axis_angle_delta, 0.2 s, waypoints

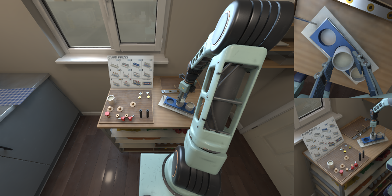R 483 -126 982, 0 0 -100, 59 -81 0, 57. Base. Camera -2 136 1561, 65 0 -76, 1 -100 0

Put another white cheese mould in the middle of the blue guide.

position: 0.0 0.0 -0.5; gripper: 4.9
base: 0.0 0.0 0.0
